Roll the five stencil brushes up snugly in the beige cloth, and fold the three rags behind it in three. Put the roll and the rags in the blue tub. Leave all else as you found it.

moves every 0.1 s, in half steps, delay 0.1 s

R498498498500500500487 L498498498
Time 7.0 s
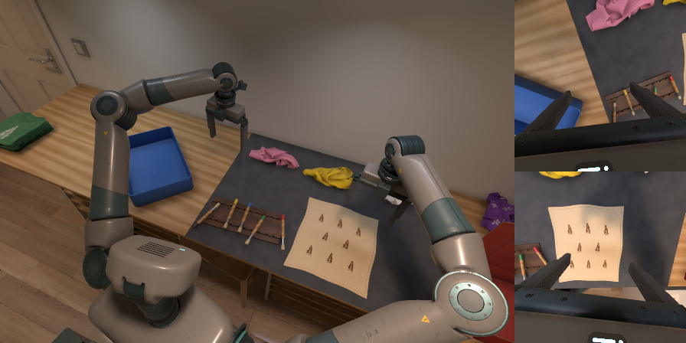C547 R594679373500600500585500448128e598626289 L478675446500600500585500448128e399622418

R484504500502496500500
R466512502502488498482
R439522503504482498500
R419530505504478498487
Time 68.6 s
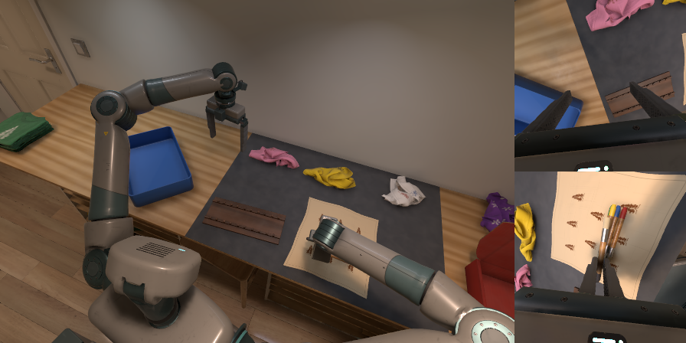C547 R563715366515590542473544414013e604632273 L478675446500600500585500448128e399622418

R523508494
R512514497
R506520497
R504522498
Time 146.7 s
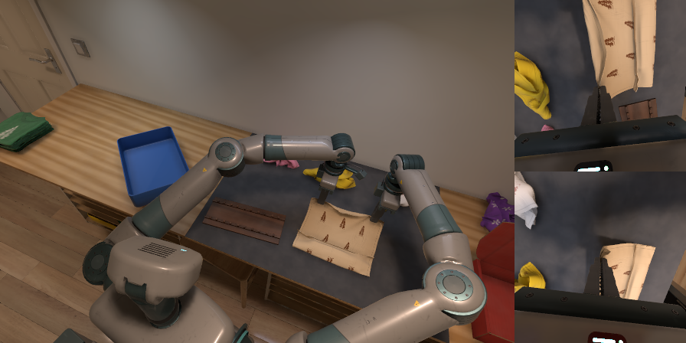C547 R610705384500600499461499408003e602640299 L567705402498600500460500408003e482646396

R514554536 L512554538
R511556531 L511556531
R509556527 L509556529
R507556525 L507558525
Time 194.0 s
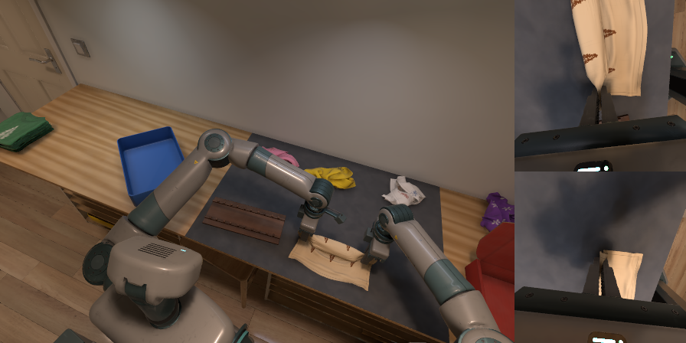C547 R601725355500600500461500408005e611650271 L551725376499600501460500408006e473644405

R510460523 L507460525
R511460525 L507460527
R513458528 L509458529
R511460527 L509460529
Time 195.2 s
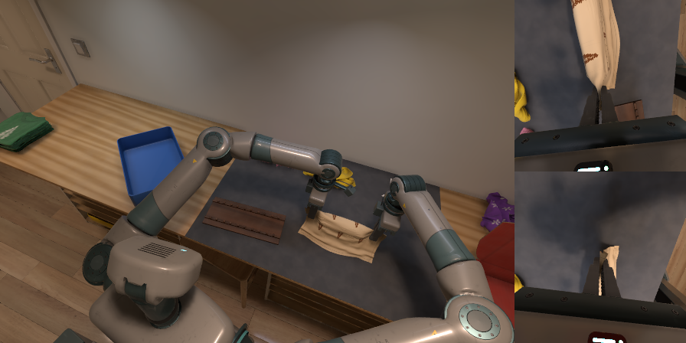C547 R607709369500600500461499408005e607642283 L557709390499600500461500408006e473641403

R511480529 L509480529
R509482525 L507482525
R508484519 L506484523
R505488513
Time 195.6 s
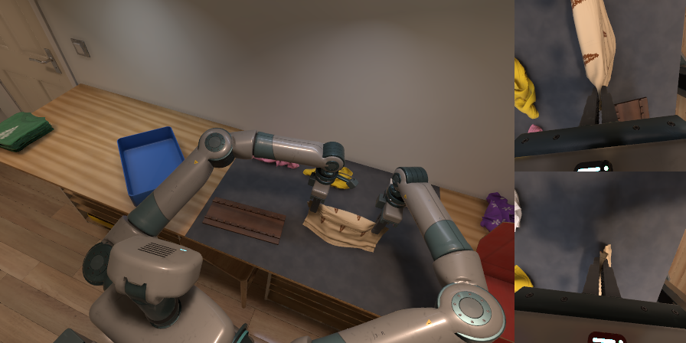C547 R609706374500600500461499408005e605641288 L559706395499600500460500408006e474641401

hold
hold
hold
R498498498
hold
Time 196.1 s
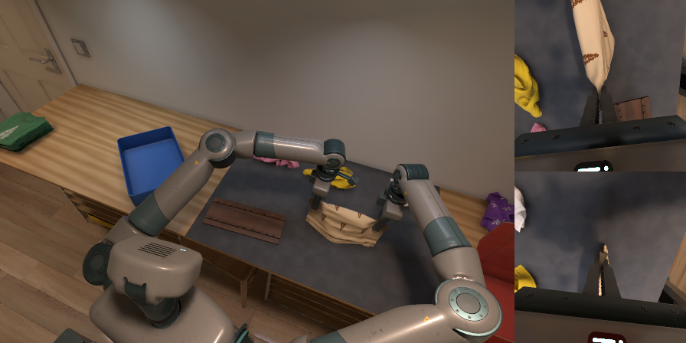C547 R610705375500600500461500408005e605640290 L560706396499600501460500408006e475641401

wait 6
R496494496 L496494498
R497490494 L494492495
R495486491 L495488491
R493486489 L493488487
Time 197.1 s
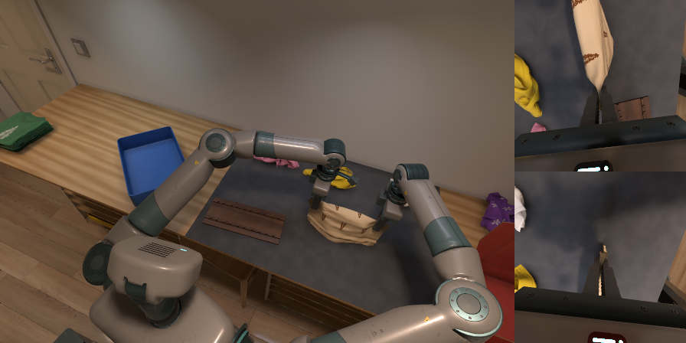C547 R610705375500600500461500408005e605640290 L560705396499600501460500408006e475641401

R490494483498500500500 L490492483498500500500
R488502479496500502500 L488500479496500502500
R485510474494500503500 L485508474494500503500
R485514470494500503500 L483514472492500503500
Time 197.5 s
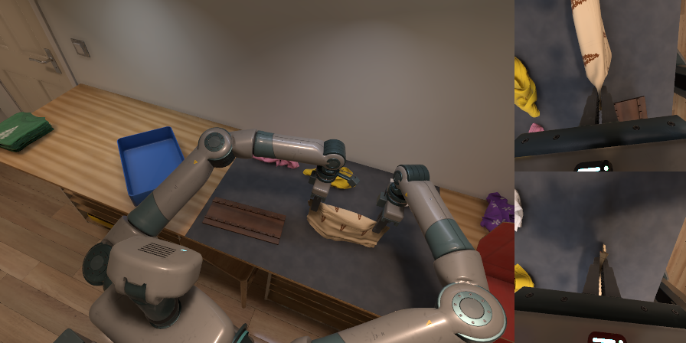C547 R609704372499600499461499408005e605640288 L559704393499600499460499408005e474640401

R485516468492500503500e503504492 L483518470492500503500
R484518466492500503500e503504494 L481520468492500503500
R483520468487500505500 L481522468487498505500
R483522468483500506500 L481524468483500506500
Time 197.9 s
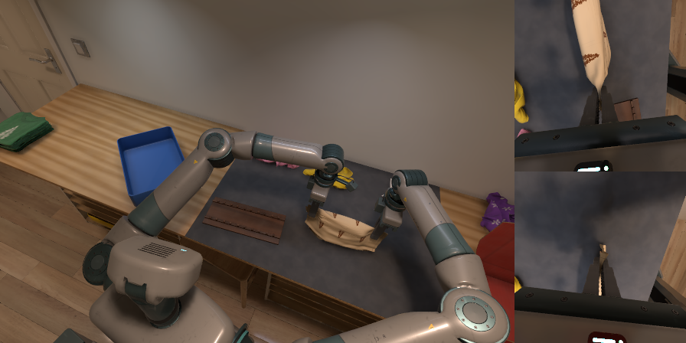C547 R607707367498600494461494408005e606640286 L557707389497600495461494408005e474642402

R483526468481500508500 L483526468481500508500e511532507
R485528468479500508500 L483528470479500510500e513534505
R485526470479500510500 L485526470479500510500
R487520474479500508500 L487522474481500510500
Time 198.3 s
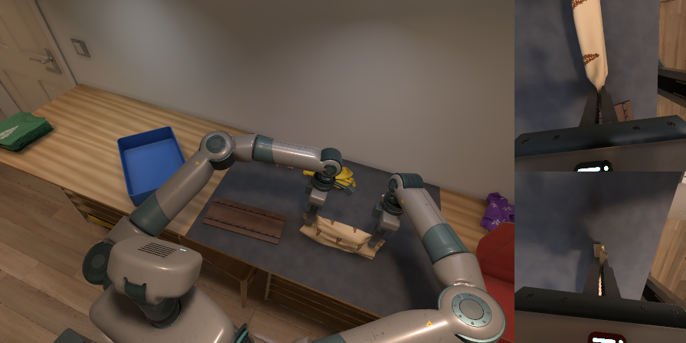C547 R604712363493599484462483409005e606642287 L554712384493598484461483409005e474646404

R490512483485500506500 L488514481485500506500
hold
hold
hold
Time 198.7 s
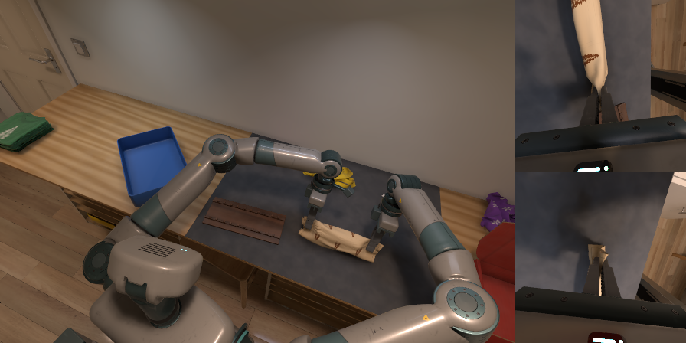C547 R603714360490597477462475411005e606643290 L553715381489597477462475411005e475650405

L496498500
R498498498
R498498498498500500500 L496500500498500500500
R495504491490500503500 L493504493489500505500
R492510485479500508500 L490510485481500508500
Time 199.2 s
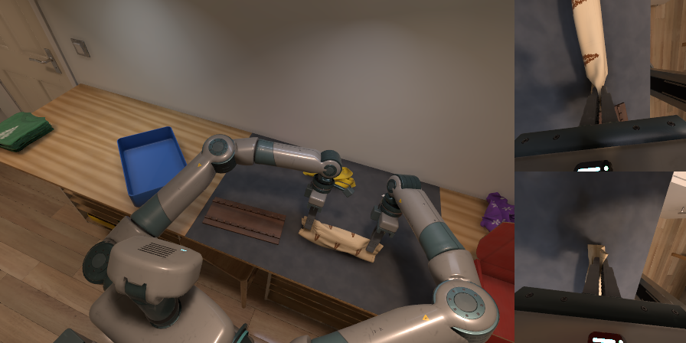C547 R603715360489597476462474411005e606643290 L553715381489596476462474411005e475650405

R488520479471500511500 L488520479472500513500
R487524474468500513500 L486526476468500513500
R487526472466500514500 L485528474468500515500
R487524470468500513500 L485524472468500515500
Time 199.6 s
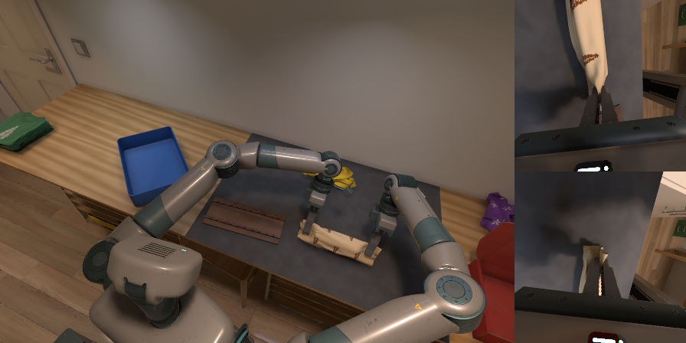C547 R602718357484591462464459416005e605646296 L552718378483591462465459416005e477657406

R487522474471500511500 L485522474472500513500
R488520477475500509500 L486520478477500510500
R490516481479500510500e492520539 L488518481479500508500e515538494
R490514483481500508500 L488514483481500508500
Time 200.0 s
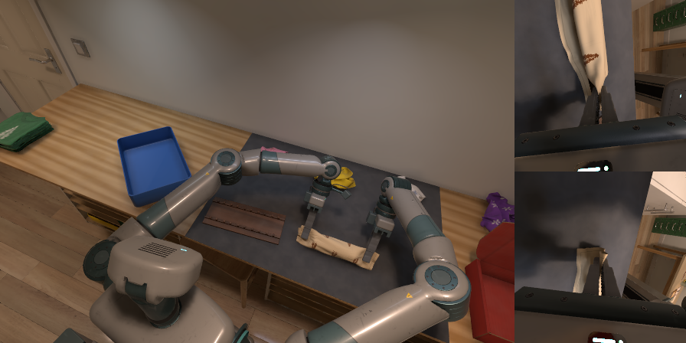C547 R600722353478583449467444424005e605650303 L550722374478583449468444423005e480666406

R492512483481500508500 L488514483481500508500
R492512485481500508500 L490512485481500508500
R492510485481500508500 L489510487481500508500
R493506487481500506500e488518537 L491506489483500508500
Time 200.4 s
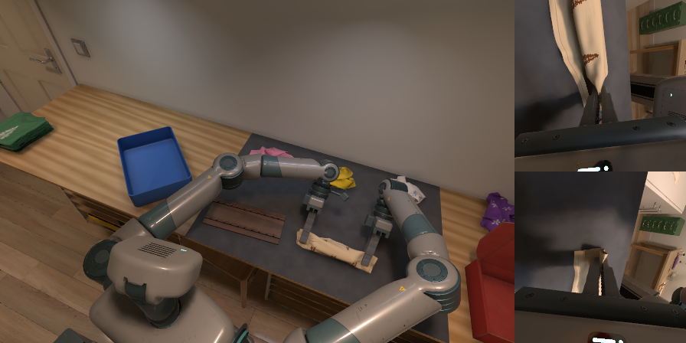C547 R599725350474576440470435430005e604653308 L549725371474576440470435430005e481671406

L493504491487500507500
hold
hold
hold
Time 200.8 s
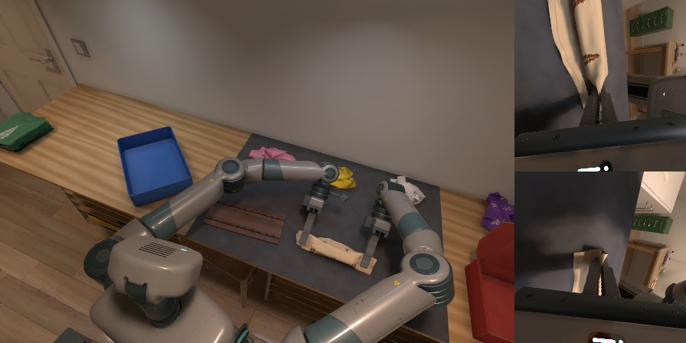C547 R599725349472571435472430435005e602654311 L549726370472571435473430434005e482675405

hold
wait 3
R496498498
hold
R496498498500500502510 L496496500500500500510
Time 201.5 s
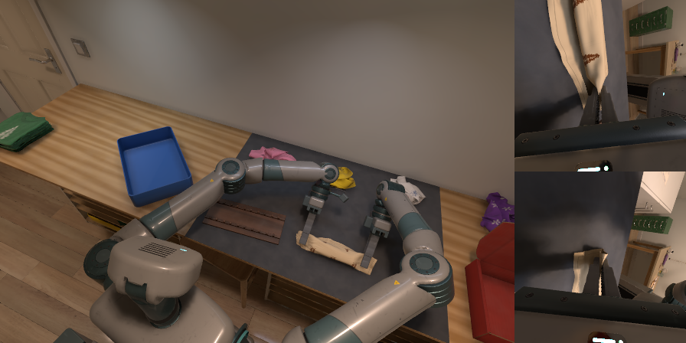C547 R599725349472571435472430435005e602654311 L549726370472571435473429434005e482676405

R498496500500500502504 L496496500500500500503
R498494500500500500504 L498496502
R498494502 L498494502500500500508
R499488506e490492521 L499490506
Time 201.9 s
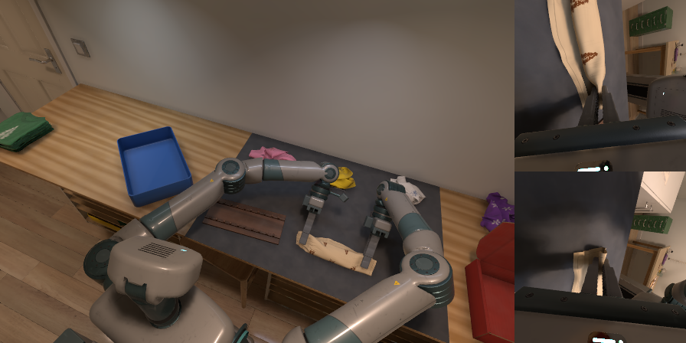C547 R599725349472571435472430435018e602654311 L549726370472571435473429434008e483676405

R502482514e480484532 L503482512
R508474523e471478543 L506474521
R509468527e464472552 L509468527
R511464529504500498503e465470542 L509464529504500496503
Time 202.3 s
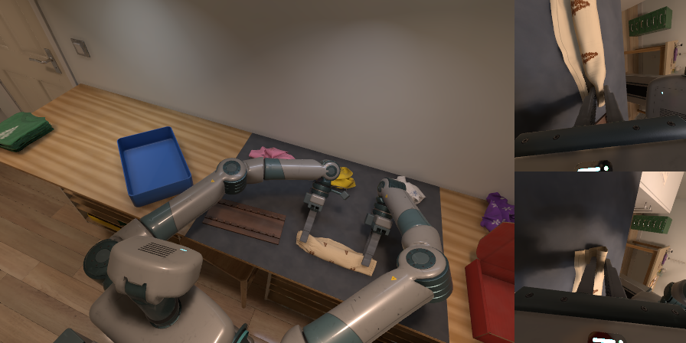C547 R600723351472571435472430435018e600652314 L550723372472571435473429435016e484675403

R509464525513498495500e476464517 L507466525513500493500
R508466521519498490500 L506468521521500490500
R504468517525500489500 L504468517525500489500
R504470517528500487504 L504470517528500487504
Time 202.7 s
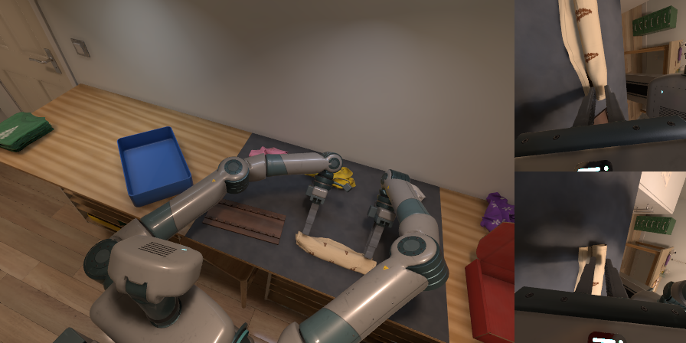C547 R602718356474575439471433431021e596645317 L551718377473575439471434431019e485670401

R504474515530500487500 L502474514528500487500
R503480512525500489500e512482461 L503480512525500489500
R501486508e511496475
hold
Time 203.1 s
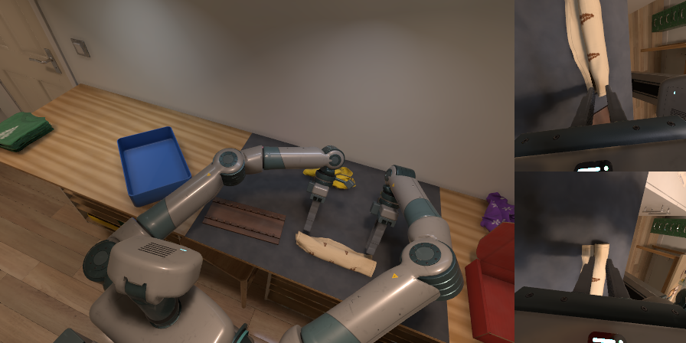C547 R603714358479585451467447422025e597639309 L552714379479585451467447422023e482662403

hold
hold
hold
hold
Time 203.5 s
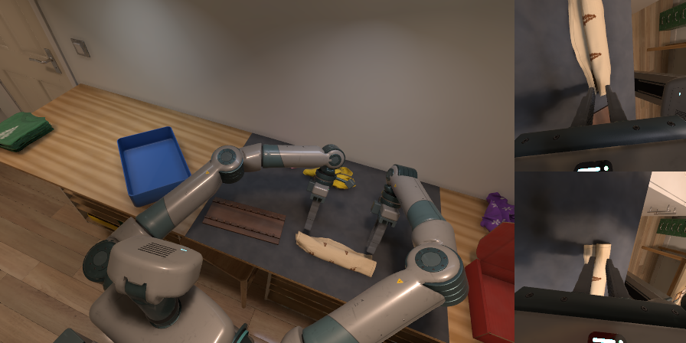C547 R603714359480586454466450420025e598639307 L553714380480587454467450420023e481660403

hold
hold
R496496498 L494498497
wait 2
R496498498
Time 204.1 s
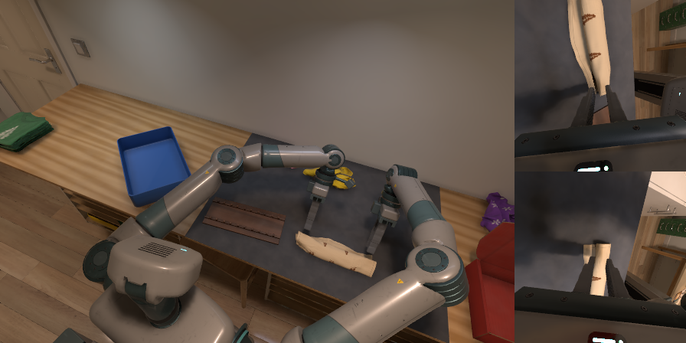C547 R603713359480586454466450420025e598639307 L553714380480587454467450420023e481660403

hold
hold
R496500496515500494507 L496500496515500494508
R493500491530500487515e529498421 L495502491530502487515e475454507
R492498483542500480500e537496383 L490500485542502482500
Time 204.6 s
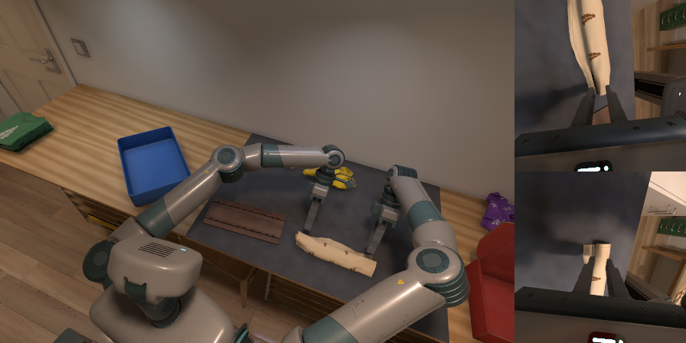C547 R603714358481587455466451420032e599638306 L553714380480587456466451419032e480659404

R489498475547500479507e543510368 L486498478547500479508
R487498472549500479500e543530362 L487498474547500479500
R485498472549500479508e539540361 L486498476547500479508
R487496472548500481500 L487498474547502479500
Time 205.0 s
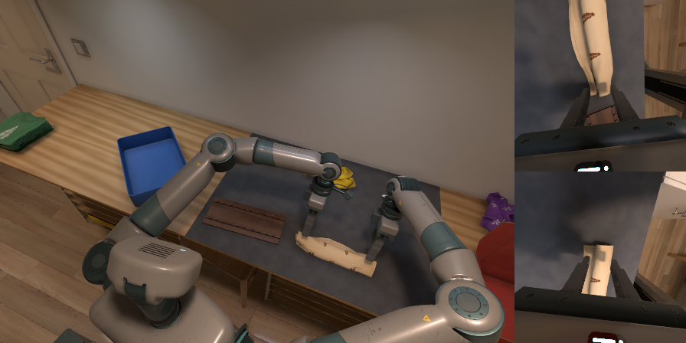C547 R602714355491597477462476411047e605639285 L551714377490597479462476410046e474647405

R485494472548500481507 L485496472547500479507
R485494472548500481500 L485494474547500479500
R485494474548500481500 L486494476547500479500
R488502481542500482500 L490502481542502480500
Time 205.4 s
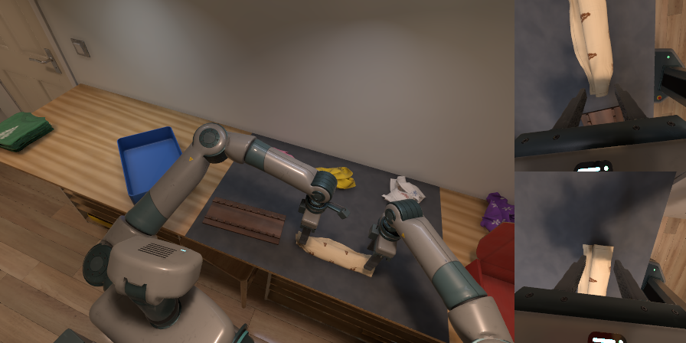C547 R600714350502600504461505408062e610645263 L550714373501600505461505408061e471635401

R492512485536500486500 L492512485536502484500e509454455
R493520489532500487500 L493520489530502485500e515466457
R493526493527500489500 L492526495525500489500e516474460
R494528497519500492500 L494528497519500492500e519490472
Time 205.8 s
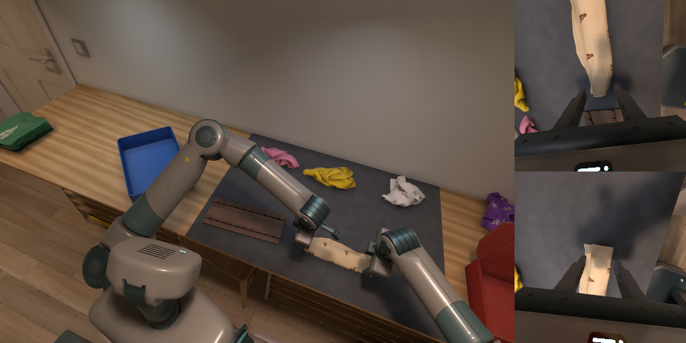C547 R599715348511596526462529412062e611653247 L549715370511596527462529412061e471626393

R498528502511500495500 L498530502e518504486
R499528508 L499530506
R501528510 L501530510
R501526510 L501526510
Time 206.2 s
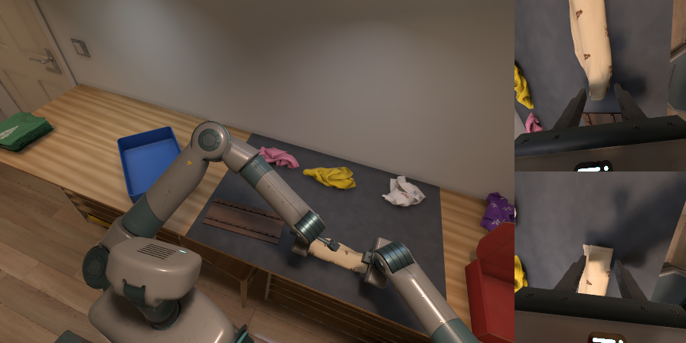C547 R599720348515593534464537415062e611658243 L548720370514593535463538415061e474625390

R501520508 L501520508
R500512504 L500512504
hold
hold
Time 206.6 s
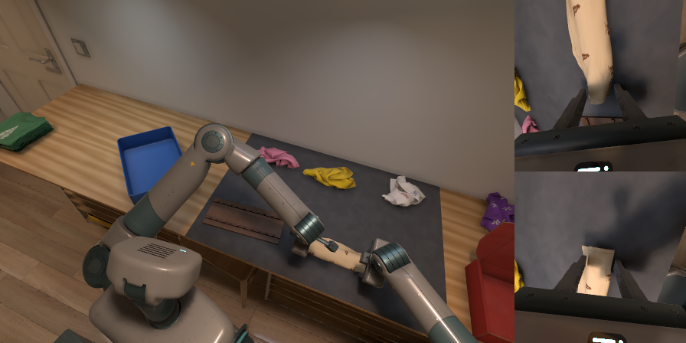C547 R599724349515593534464537415062e611659244 L549724371514593535463538415061e475627391

hold
R498498500
hold
L498498502
R500498502
L498498502
hold
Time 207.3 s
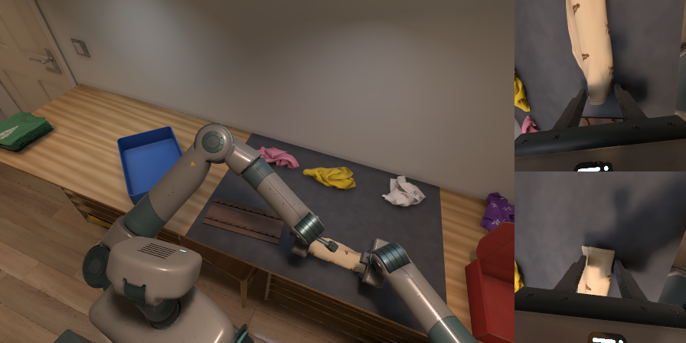C547 R600724349515593534464537415062e611659244 L549725372514593535463538415061e475627391

hold
hold
R496500500500500500491 L498500500500500500490
R496500500500500500481 L498500500500500500480
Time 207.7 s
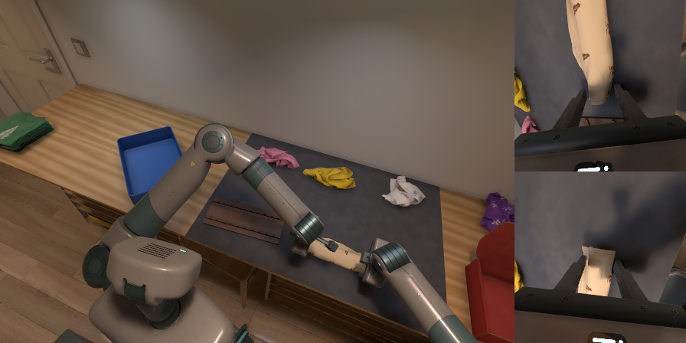C547 R600725350515593534464537415059e612659245 L549725372514593535463538415061e475628391

R496502500 L498502500
R498502498500500500490 L496502500500500498490
R498502498 L496504500
R498502498500500500490 L496504500500500500490
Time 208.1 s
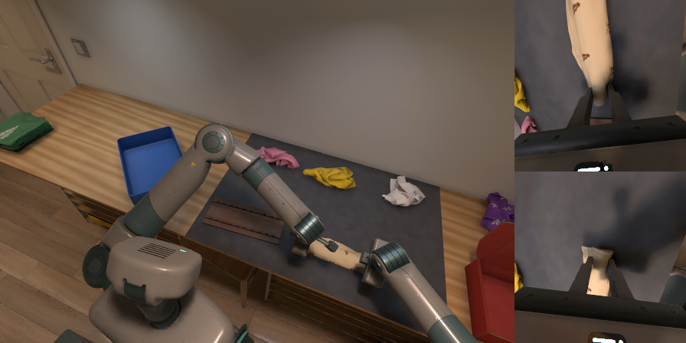C547 R600725350514593534464537415033e612659245 L549725372514593535463538415031e475628391

R496504500 L498504500
R496504500500500500490 L498504500500500500490
R498504500 L498504500
R498502500500500500494 L498504500500500500494
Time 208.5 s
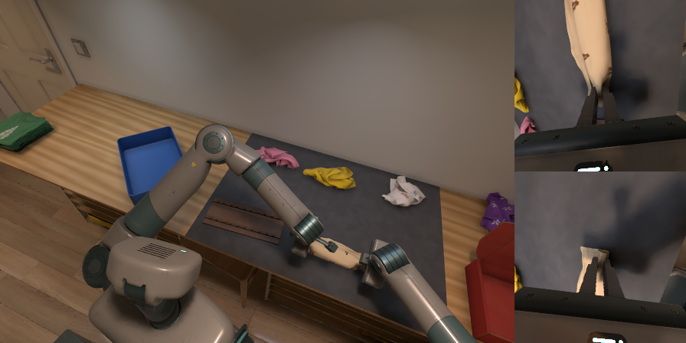C547 R600726350514593534464537415013e612660245 L549726372514593535463538415012e475628392

R498502500500500498494 L498504500500500500494
R498502500
hold
R498502500500500500500 L496502500
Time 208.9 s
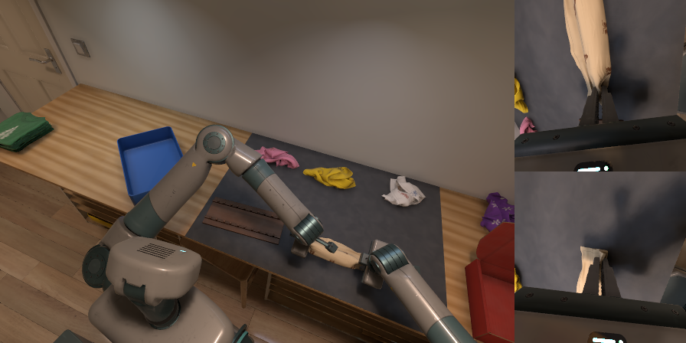C547 R600726350515593535464538415006e612660245 L549727372514593535463538415007e475629392

hold
hold
R500500498487500507500e499476526 L498502500487500505500
R500500498473500511500 L496500500473500511500
R500498500462500516500 L496498502462500516500
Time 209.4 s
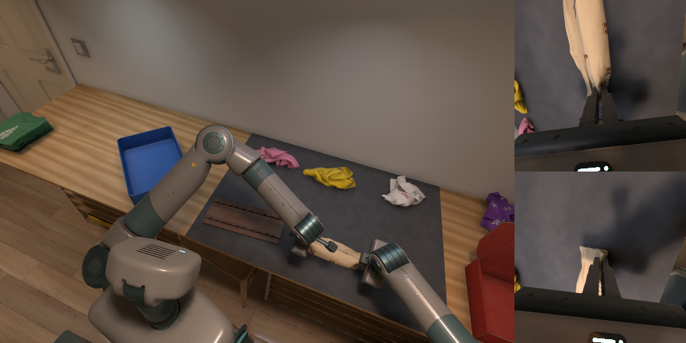C547 R600727349513594532463535414006e612659245 L549727372513594532463535414007e475629392

R500496502458500516490 L498498504458500518500
R500494502458500518500 L498494504458500518500
R500492502458500518500 L498494502458500518500
R500494502456500517500 L498494502456500519500e500562534
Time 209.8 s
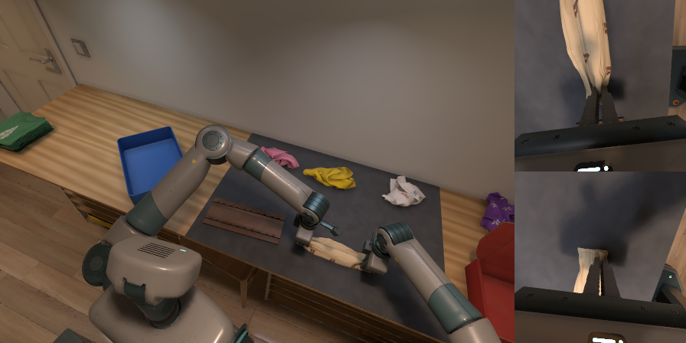C547 R600726350504599510461511408005e612652258 L549726372504599510461511409007e473637401

R500496502456500519500 L498496504456500519500
R500496504454500519500 L498496504456500519500
R500496504454500519500e483486617 L497496506456498519500
R500494504454500517500 L497496506454498519500
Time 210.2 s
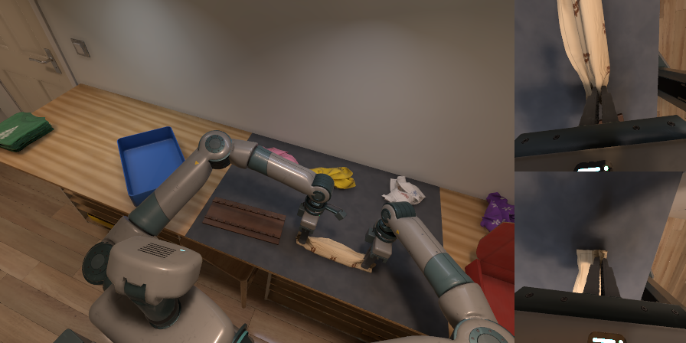C547 R600726350493599485462484409004e610647274 L549726373493599486461484409006e473647406

R501494506454500517500 L499494506454500519500
R501494506456500517500 L499496506456500519500
R501496508458500518500 L501498508458500520490
R501498508458500518500 L501500508458500518500
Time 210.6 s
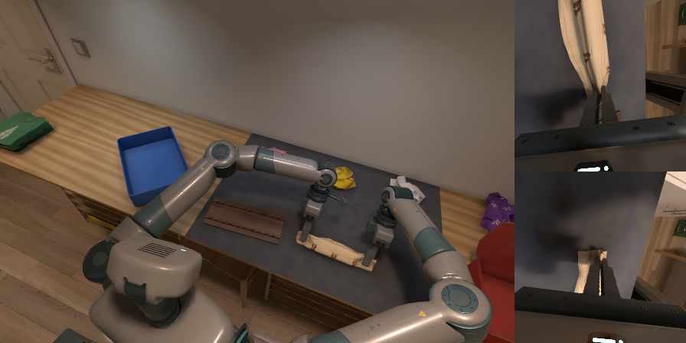C547 R601725352483590461464457417004e607647292 L550725374483590461465457417006e476659408

R501500508458500518500 L501500508460500518500
R501500508458498518500e463542617 L499500508460500518500
R499500506460498516500e451524617 L497500506462500518500
R500498504471498511500 L496500502470500513500
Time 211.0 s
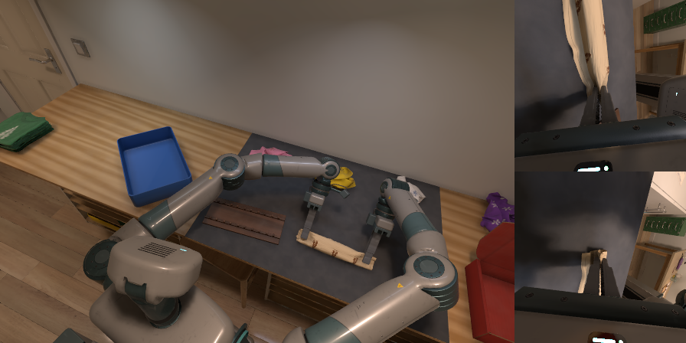C547 R602726353474577441470436429004e603652309 L551725376475577441470436429005e482671405

hold
L494498497
hold
hold
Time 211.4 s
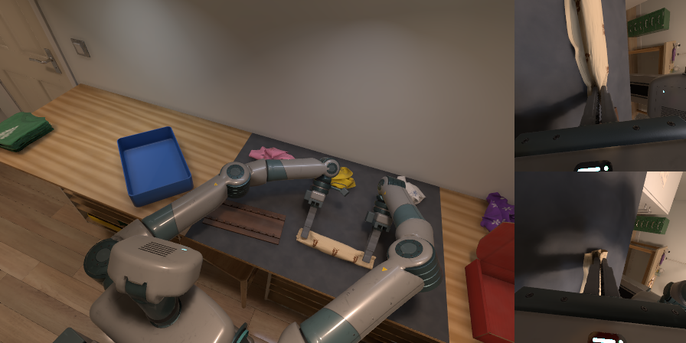C547 R602725354472569434473428436004e598653319 L551726376472570434473428436005e486677401

hold
hold
hold
hold
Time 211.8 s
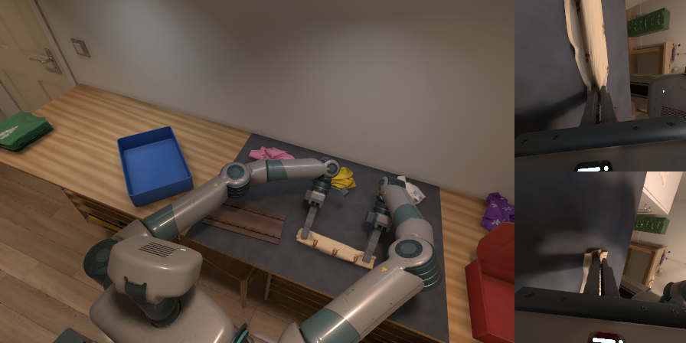C547 R602725354472569434473428436004e598653319 L551726376472570434473428436005e486677401

R498498500e492502517 L496498502
R500498504498500500500e485500525 L497498506498500502500
R501496506e483500530 L499498508
R501498508498500500500e482504532 L499498506
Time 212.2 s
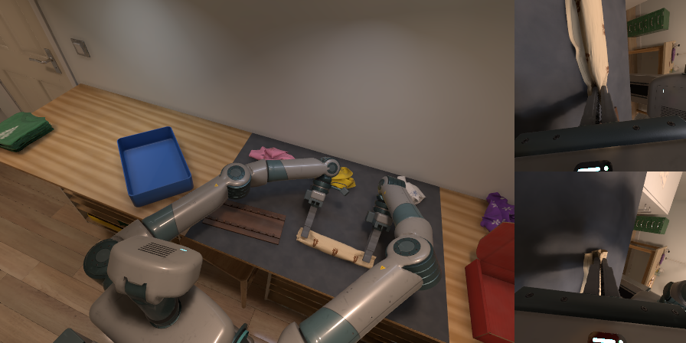C547 R602725354472569434473428436004e597653320 L551725377471569434473428436005e487677400

R501498506498500500500e485506527 L498498504
L496498502
hold
hold
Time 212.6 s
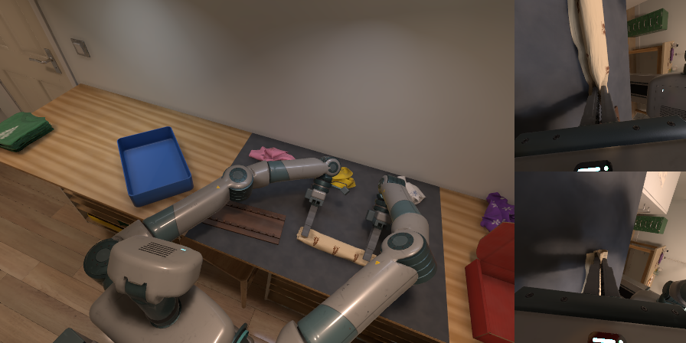C547 R602725355471568433473427437004e595652323 L551726378471569433474427437005e489678398

hold
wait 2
R496498498 L494498497
R496498496
hold
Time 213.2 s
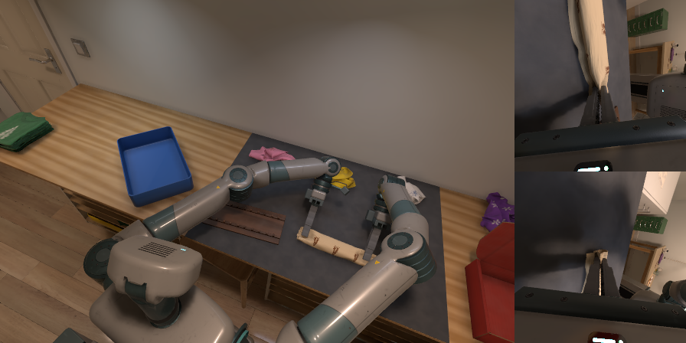C547 R602725355471568433473427437004e595652323 L551726378471569433474427437005e489678398

R496498498
hold
hold
R498498500500500500510 L494498499498500500510
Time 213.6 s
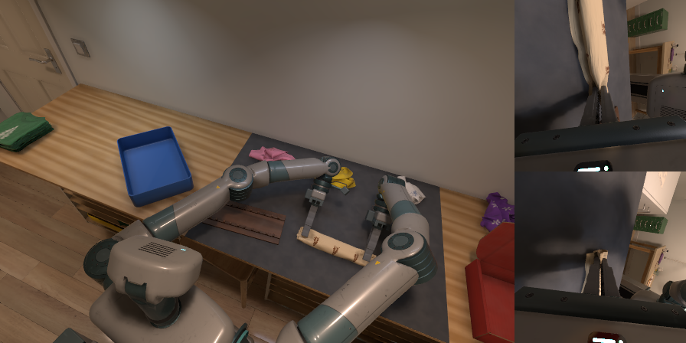C547 R602725355471568433473427437004e595652323 L551726378471569433474427437005e489678398

R498496500500500500512 L494496499498500500511
R498494500 L496496500
R498492504 L498494502
R501486508502500498500e488498517 L499488508504500498500
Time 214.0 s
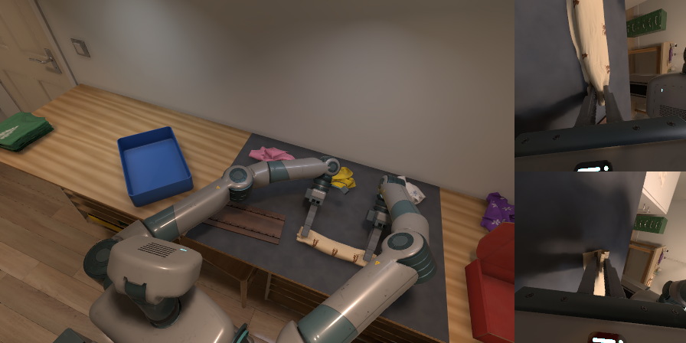C547 R602725355471568433473427437016e595652323 L551725378471568433474427437016e489678398

R502480514504500496500 L502480514506500497500e521478474
R506472519506500497500 L502474518508500497500e524466468
R506468519511500495503 L504470519511500495503e526458467
R504468517517500494500 L504468517517500492500
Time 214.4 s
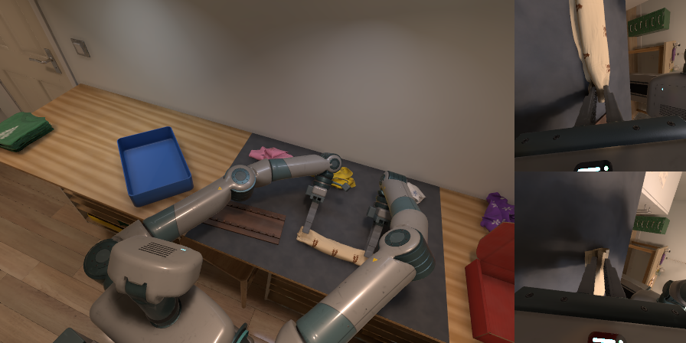C547 R603722358472570435472429435016e593650324 L552723380472570435473429435016e490675396

R503468512525500489504e514470461 L503468512525500489500
R501468510530500487500e520466444 L499466508530500487500
R501464508534500486500 L497466508534500486504e463428524
R501466508534500486500e521466432 L499466508534500484500
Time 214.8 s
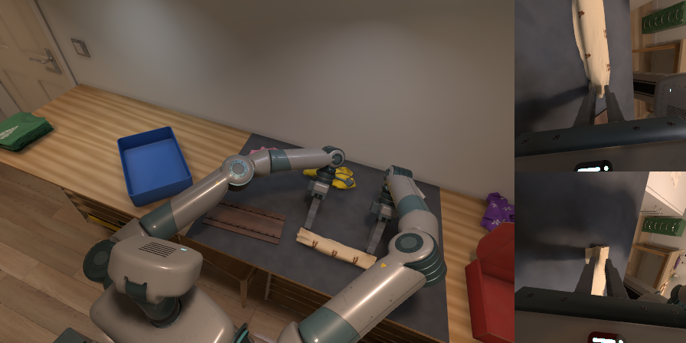C547 R604718360476580444469440427021e595645319 L554718383476580445469440426023e488663397

R501468510534500486503e522474428 L501468508534500484500
R501472510534500486500e522480428 L501472508534500484500
R501474510534500486500 L501476508532500485500
R499482506525500489500 L499484506523500488500
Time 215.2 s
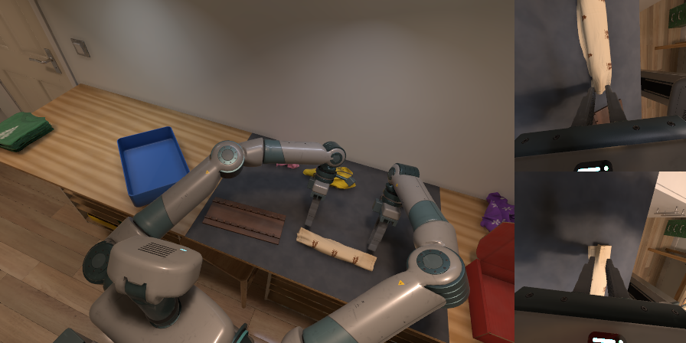C547 R605713362483590461465457417024e598639307 L554713384483591462465458416023e481651400

hold
hold
L498498502
R498498500
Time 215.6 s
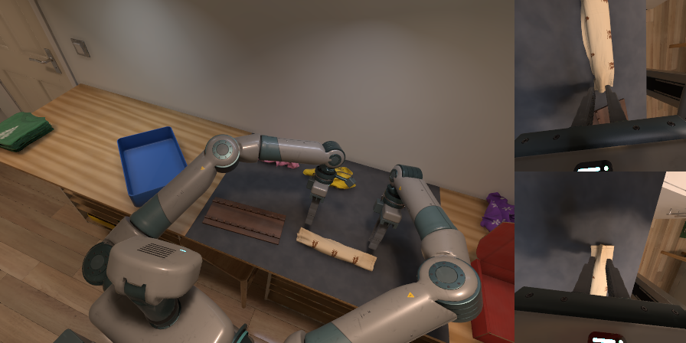C547 R605712362487594469463466413024e600637300 L554712385486594469463466413023e478645400

hold
hold
hold
R498496498 L496498498
hold
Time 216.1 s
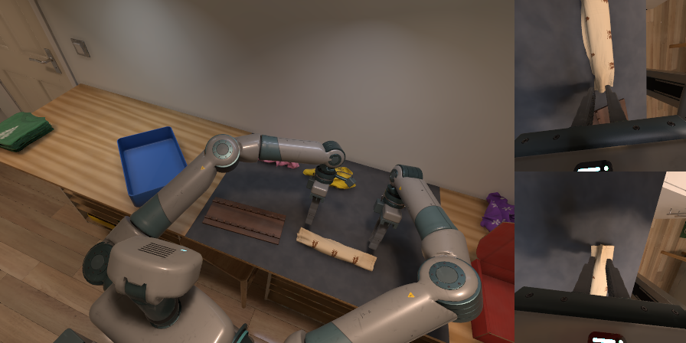C547 R605711362487594469463466413024e600637299 L554712385486594469463466413023e478645400

hold
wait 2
B500500505
L498498500 B500500519
B500500537
